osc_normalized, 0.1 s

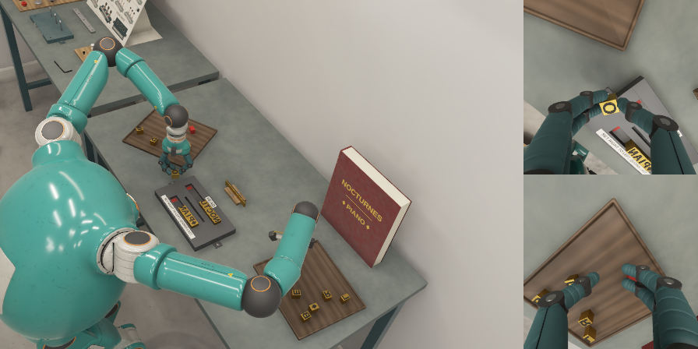R 502 -364 58, 0 0 -100, 68 73 0, 31, tips 0 -25 146, 12 23 147, -12 23 146. L 405 138 65, 0 1 -100, 72 -70 0, 15, tips 0 17 145, 12 -12 145, -12 -19 147. Base. Camera -229 -929 1336, 49 51 -71, 79 -59 12

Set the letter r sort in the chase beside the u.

[0.072, -0.177, -0.007, -0.005, -0.003, 0.063, 0.51, 0.000, 0.000, 0.000, 0.000, 0.000, 0.000, 0.000, 0.000, 0.000, -0.071, -0.141, 0.005, 0.007, -0.003, 0.136, 0.99, 0.000, 0.000, 0.000, 0.000, 0.000, 0.000, 0.000, 0.000, 0.000, 0.000, 0.000, 0.000]
